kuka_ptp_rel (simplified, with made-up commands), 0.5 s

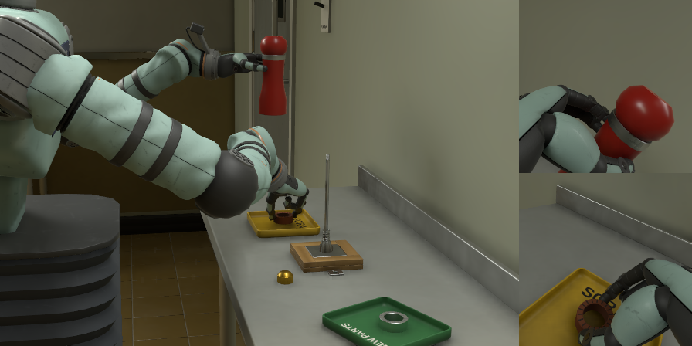R joints 66 11 -67 81 43 -65 108, 497 173 26, -7 48 -87, 99 14 0, 20, tips 13 16 105, 13 61 105, 5 37 53. L joints 5 52 18 131 59 -47 114, 497 313 294, 60 -79 -12, -79 -61 0, 37, tips 13 -14 105, 20 -64 106, 5 -63 105. Torso joints 227. Base. Camera 206 -1168 428, 17 96 -23, 98 -18 0

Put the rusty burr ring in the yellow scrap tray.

R: PTP_REL {A1 -0.48, A2 -0.21, A3 -0.26, A4 -0.51, A5 -0.74, A6 0.69, A7 -0.15}
R: GRIP(5.1)
R: SET_thumb({thumb_x 1.0, thumb_y 0.3, thumb_z -0.6})
R: SET_index({index_x 0.5, index_y -1.0, index_z -0.1})
L: GRIP(22.2)
